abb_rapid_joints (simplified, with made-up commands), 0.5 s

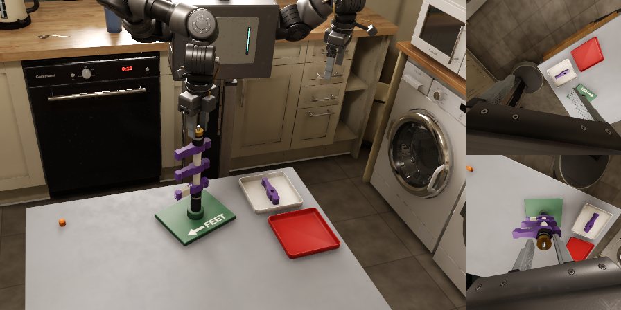R joints 126 16 -118 92 -72 33 123, 550 -160 330, 0 0 -100, -64 77 0, 38. L joints 153 37 -124 122 -72 45 -141, 401 279 428, 0 0 -100, 78 -63 0, 110. Torso joints 718. Camera 1638 -355 1050, -78 22 -58, 21 97 7
T_ROB_R: MoveAbsJ [125.7,16.2,-118.2,92.3,-71.6,33.1,123.1], v10, fine, tool0;
T_ROB_R: g_MoveTo 38.0;
T_ROB_L: MoveAbsJ [153.4,36.8,-124.3,122.2,-71.7,45.1,-141.4], v10, fine, tool0;
T_ROB_L: g_MoveTo 110.0;
Set_torso [717.8];

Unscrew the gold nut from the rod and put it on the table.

T_ROB_R: MoveAbsJ [126.0,16.2,-118.7,92.6,-71.0,33.3,149.2], v10, fine, tool0;
